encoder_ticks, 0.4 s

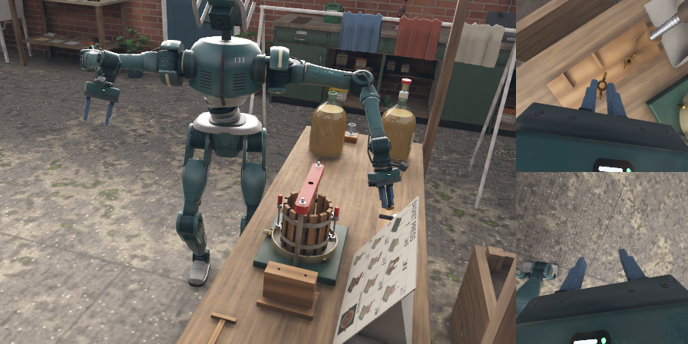R joints 116 95 -101 131 -103 92 9, 363 -417 321, 35 -19 -92, 37 -87 32, 60. L joints 75 83 -104 78 -102 40 35, 435 628 97, 35 22 -91, 50 -86 -1, 18. Torso joints 356. Base. Camera 1811 193 913, -89 -2 -46, -5 100 5
3363,3126,900,3538,876,3095,2156,60,2899,2995,860,2936,892,2499,2442,18,356,0,0,2048

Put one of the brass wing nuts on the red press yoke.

3363,3127,900,3538,876,3095,2155,60,2963,3060,934,3113,870,2625,2371,0,356,0,0,2048
